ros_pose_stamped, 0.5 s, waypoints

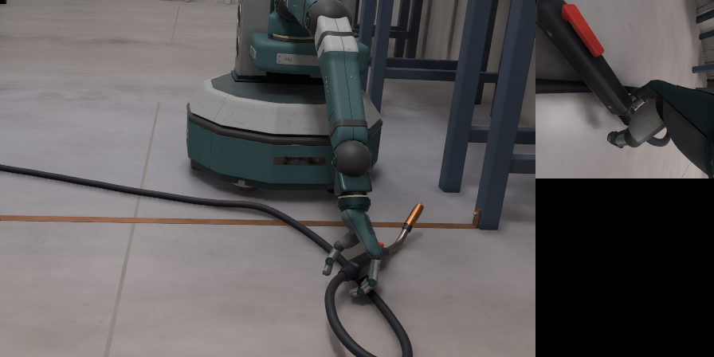R 752 0 33, 10 -50 -86, 65 69 -33, 52, tips 15 13 124, 21 80 125, 4 81 125. Base. Camera 1890 -353 652, -93 16 -33, 14 99 6
pose: {position: {x: 0.7519, y: 0.0004, z: 0.0327}, orientation: {x: 0.321, y: 0.909, z: -0.228, w: 0.136}}
gripper: {position: 0.0520}
thumb: {thumb_x: 0.0152, thumb_y: 0.0133, thumb_z: 0.1242}
index: {index_x: 0.0212, index_y: 0.0801, index_z: 0.1253}
middle: {middle_x: 0.0042, middle_y: 0.0805, middle_z: 0.1252}
base: {forward: 0.0000, left: 0.0000, turn_left: 0.000}

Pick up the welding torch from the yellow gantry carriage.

pose: {position: {x: 0.7529, y: -0.0033, z: 0.0265}, orientation: {x: 0.321, y: 0.909, z: -0.227, w: 0.136}}
gripper: {position: 0.0526}
thumb: {thumb_x: 0.0153, thumb_y: 0.0128, thumb_z: 0.1242}
index: {index_x: 0.0211, index_y: 0.0803, index_z: 0.1253}
base: {forward: 0.0003, left: 0.0000, turn_left: 0.000}
